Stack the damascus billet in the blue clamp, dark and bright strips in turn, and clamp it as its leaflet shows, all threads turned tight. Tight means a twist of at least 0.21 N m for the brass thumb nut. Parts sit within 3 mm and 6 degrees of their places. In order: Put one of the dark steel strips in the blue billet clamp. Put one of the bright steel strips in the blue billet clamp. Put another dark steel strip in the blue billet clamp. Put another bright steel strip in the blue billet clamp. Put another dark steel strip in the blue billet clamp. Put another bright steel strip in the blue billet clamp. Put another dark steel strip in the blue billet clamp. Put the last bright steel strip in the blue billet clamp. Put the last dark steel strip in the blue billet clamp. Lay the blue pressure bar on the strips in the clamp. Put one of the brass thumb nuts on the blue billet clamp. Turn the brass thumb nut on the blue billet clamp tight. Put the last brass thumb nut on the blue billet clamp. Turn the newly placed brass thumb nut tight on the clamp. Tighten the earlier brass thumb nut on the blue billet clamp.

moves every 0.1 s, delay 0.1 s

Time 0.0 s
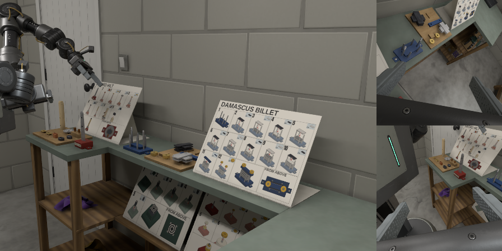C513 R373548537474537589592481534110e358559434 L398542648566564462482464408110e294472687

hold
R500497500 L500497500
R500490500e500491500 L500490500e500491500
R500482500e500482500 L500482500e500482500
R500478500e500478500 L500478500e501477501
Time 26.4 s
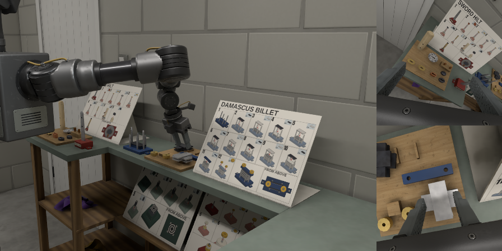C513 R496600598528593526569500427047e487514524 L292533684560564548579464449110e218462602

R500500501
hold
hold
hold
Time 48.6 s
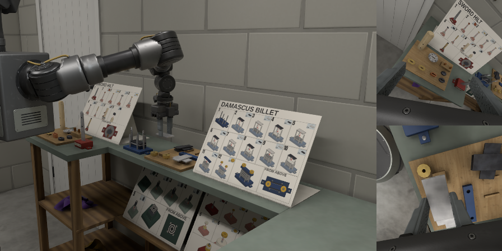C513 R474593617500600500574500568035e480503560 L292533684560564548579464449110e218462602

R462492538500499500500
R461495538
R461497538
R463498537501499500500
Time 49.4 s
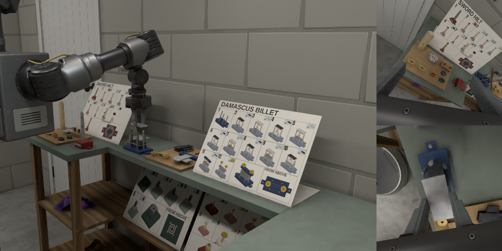C513 R444591647500600500572500569035e460502591 L292533685560564548579464449110e218462602

hold
L500499499
hold
hold
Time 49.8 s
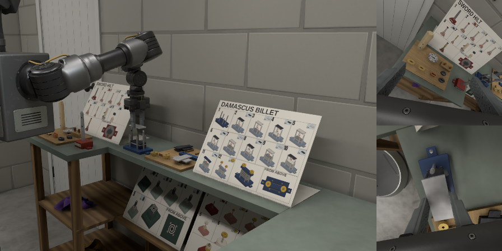C513 R443592647500600500572500569035e460503591 L292533684560564548579464449110e218462602

R499502500
R499505500
R499509500
R500512500
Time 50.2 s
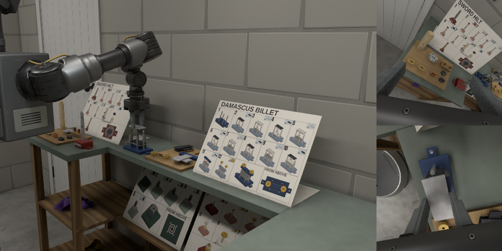C513 R443593647500600500572500569035e460504592 L292533684560564548579464449110e218463602

R500519500
R500525499 L501500500
R500527499 L500500500
R500527500
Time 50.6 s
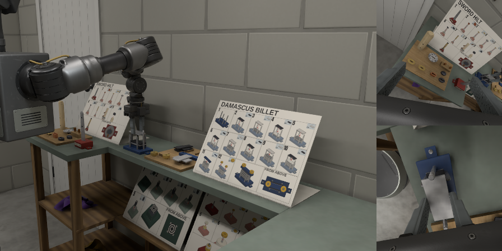C513 R443600647500600500572500569035e461509593 L292533684560564548579464449110e218462602

R500522500499499500500
R500512500
hold
R500505500
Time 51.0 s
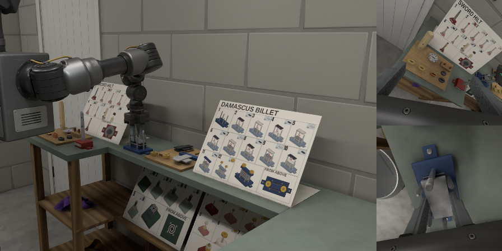C513 R443608647501600499572500570036e460514595 L292533684560564548579464449110e218463602

hold
R500504500
hold
R500504500
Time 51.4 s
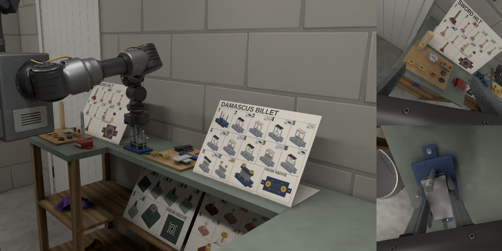C513 R443609647501600499572500570035e460514595 L292533684560564548579464449110e218463602

R500505500
R500505500
R500505500
R500505500
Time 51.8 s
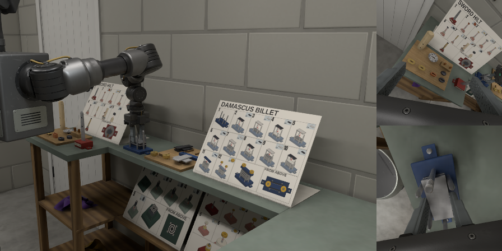C513 R443609647501600499572500570036e460515595 L292533684560564548579464449110e218463602

hold
hold
R500504500501500501512
hold
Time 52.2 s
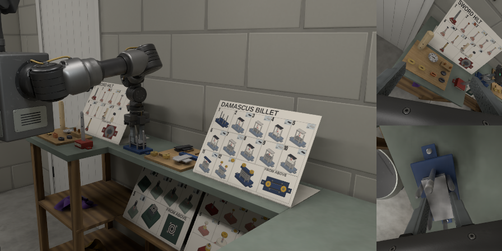C513 R443609647501600500572500570035e460515595 L292533684560564548579464449110e218463602

hold
hold
R501500499 L501500500
hold
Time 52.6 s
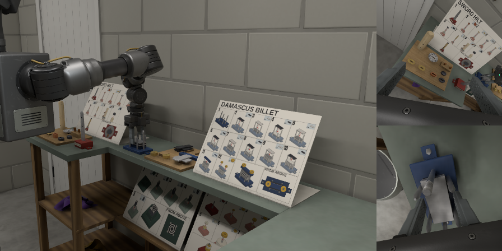C513 R443611647500600500572500570047e461516594 L292533684560564548579464449110e218463602

hold
hold
hold
hold
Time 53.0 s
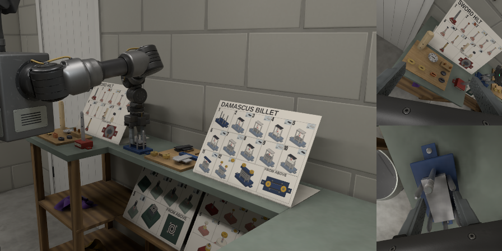C513 R443611647500600500572500570047e461516594 L292533684560564548579464449110e218462602

R500493500
R500484500
R500471500
R500462500500501500500
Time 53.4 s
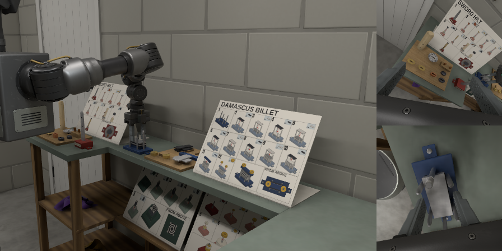C513 R443606647500600500572500570047e461514594 L292533684560564548579464449110e218462602

R504461500500503501500
R508467500501506502500
R513480500503511503500
R519490499505515504500
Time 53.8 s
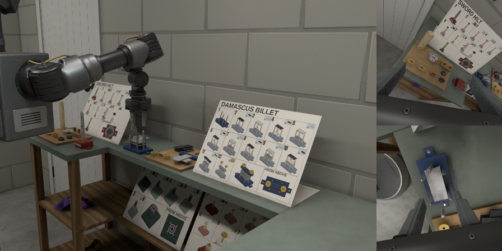C513 R445591647498600502576500565047e462505590 L292533684560564548579464449110e218463602

R522497499506517504500
R522498499506517503500
R522498499506518503500
R522498499507518503500
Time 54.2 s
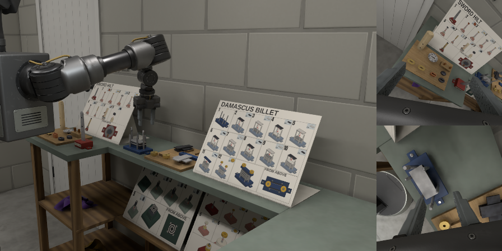C513 R455589647494599512591500541047e470506580 L292533684560564548579464449110e218463602

R522499499507518502500
R522499499507518502500
R522500499508518502500
R522502498507518501500e512506479
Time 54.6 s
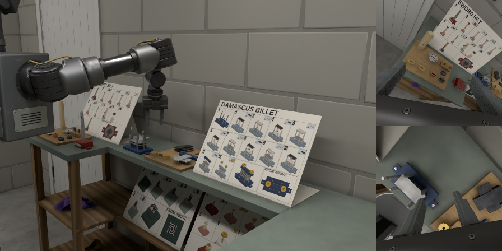C513 R463589647496597523598500519047e475509573 L292533684560564548579464449110e218463602

R522504498507518500500e510505481
R521505499507517499500
R521507498508518499500
R522507498508518499500
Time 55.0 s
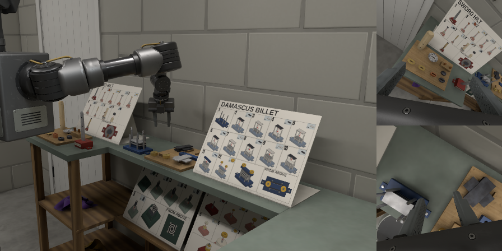C513 R474591646504594534599500489047e480513563 L292533684560564548579464449110e218462602

R522507497507517499500
R521506498507518498500
R520506499507518497500
R520506499507518497500
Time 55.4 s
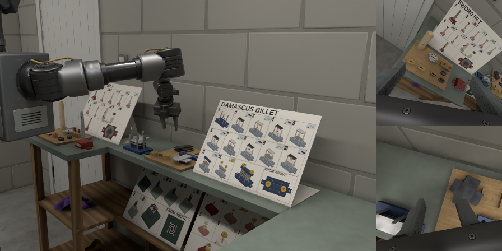C513 R483594645516590541593500464047e483517559 L292533684560564548579464449110e218462602

R520507498507518497500
R521506497506518496500
R521507497506518496500
R520507498506518495500
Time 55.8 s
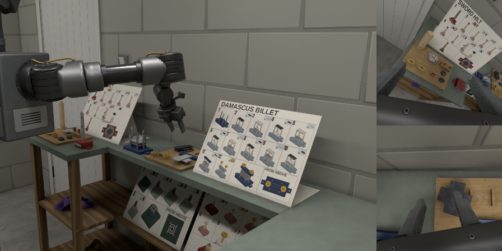C513 R490596644530585543582500443047e484520557 L292533684560564548579464449110e218462602

R516508498506517495500
R511510498505517495500
R506511498504517494500
R503511499504516494500e492506521
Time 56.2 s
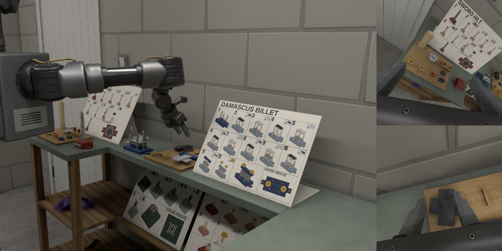C513 R496600644546579540565500424047e483524560 L292533684560564548579464449110e218462602

R501509500503512496500
R500506499502508497500
hold
R500501500
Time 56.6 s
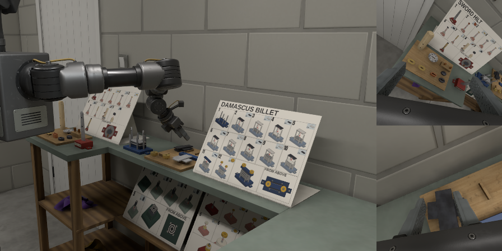C513 R497604643556575535553500415047e481526567 L292533684560564548579464449110e218462602

R500500500
hold
R500501500500501500500
R500505498498502499500
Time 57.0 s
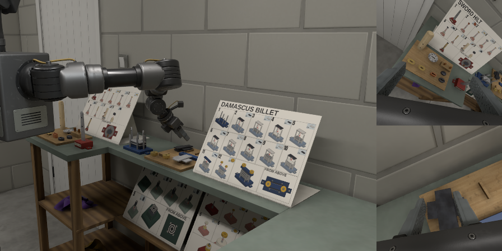C513 R497604643556575535553500415047e480526567 L292533684560564548579464449110e218462602

R500511497497502498500
R501517497497502498500
R501519497497502498500
R501516497
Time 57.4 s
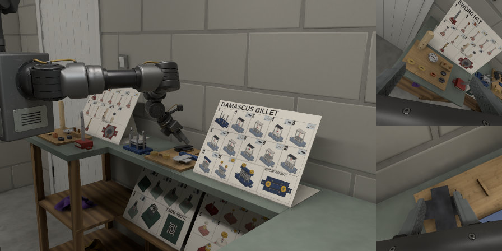C513 R497610642559575530550495413047e479530571 L292533684560564548579464449110e218462602

R500510499
R500504499
R499501500
hold
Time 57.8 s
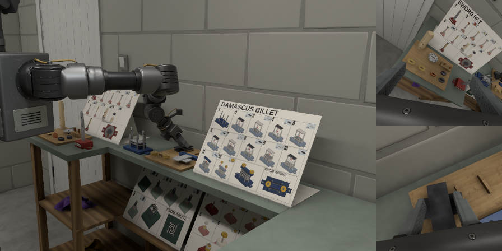C513 R497612642560574529549494413047e478532572 L292533684560564548579464449110e218462602

hold
R500502501500500500460
R500502501500500500460
R500502500500500500460
R500501500500500501490
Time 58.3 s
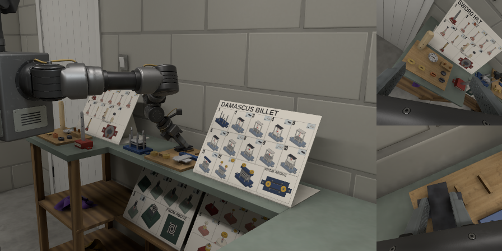C513 R497612642560574529549494413036e478532572 L292533684560564548579464449110e218462602

R500502500500500501490
R500502500500500500490
hold
hold
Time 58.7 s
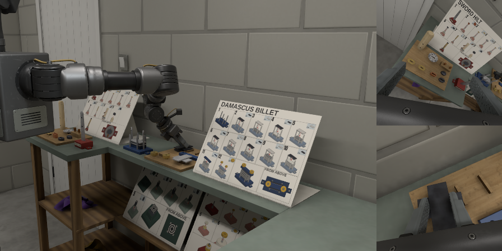C513 R497612642560574529549494413035e478532572 L292533684560564548579464449110e218462602

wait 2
R500498500500499501500
R500493500500498501500
R500485500500494500500
R499480500500489500500
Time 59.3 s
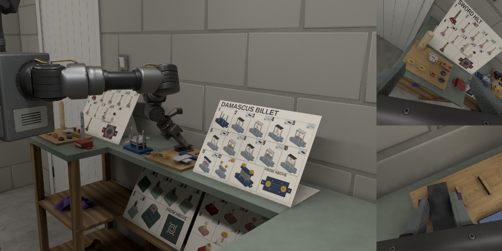C513 R497611642559575531551495414035e479531571 L293533684560564548579464449110e218462602

R498477500501484500500
R495479501501482501500
R490481502501480501500e511488471
R484484504500480501500e507490476
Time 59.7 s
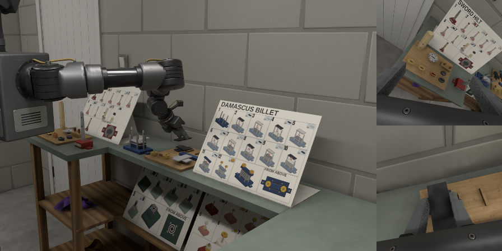C513 R495602642550575544570495428035e483526560 L292533684560564548579464449110e218462602

R480485504500480500500e505491477
R478486504501480500500
R477487503501480501500
R477488503500480501500
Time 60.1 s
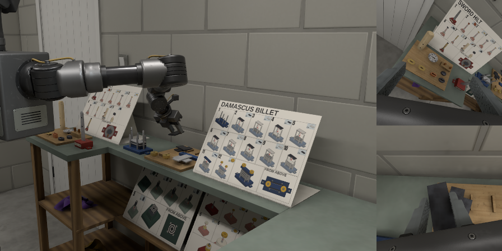C513 R487596644535575557587496452035e486522551 L292533684560564548579464449110e218462602

R477487503500480501500
R477487504500480501500
R477488503500480501500
R476488503500480501500
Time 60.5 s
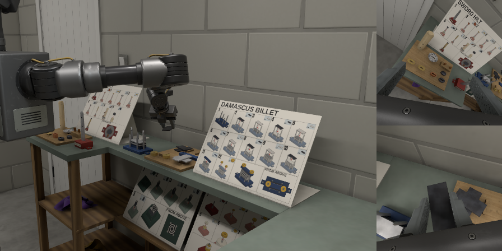C513 R477591645516575564598497479035e487521545 L292533684560564548579464449110e218462602

R476491503500480501500
R475494504500480501500
R474497504500480501500
R474498504500480501500e499497504
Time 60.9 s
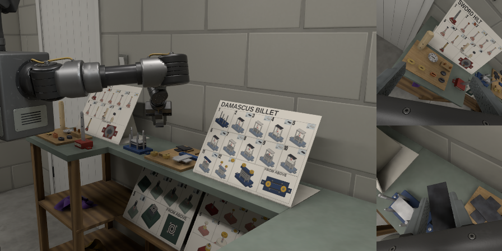C513 R467588647496575566600498508035e487520543 L292533684560564548579464449110e218462602

R474499503500480501500
R474499502500480500500
R473499502500480500500
R473500503500480501500
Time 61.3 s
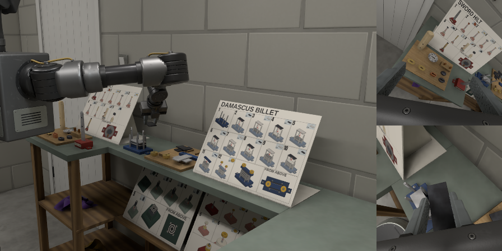C513 R456587648477575562593498537035e487520545 L292533684560564548579464449110e218462602

R473500503499480501500
R474500503499481501500
R479502502500484500500
R483506501500487500500
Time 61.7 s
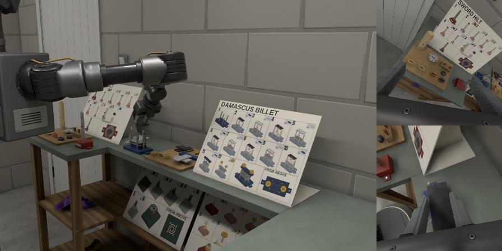C513 R445587649460575552579500561035e485519552 L292533684560564548579464449110e218462602

R490508500500492500500
R496508500500496501500
hold
R500501500500500500500
